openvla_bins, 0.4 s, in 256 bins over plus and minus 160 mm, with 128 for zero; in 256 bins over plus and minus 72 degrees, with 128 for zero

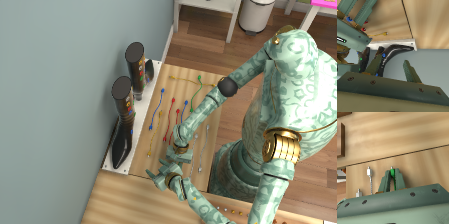R 35 271 1498, -13 88 45, -98 -19 9, 14. L -55 228 1378, -55 -27 79, -75 58 -32, 60. Base. Camera 1459, 2 -48 -88

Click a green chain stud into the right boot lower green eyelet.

134 92 112 128 132 136 0 128 128 128 128 128 128 139 128 128 128
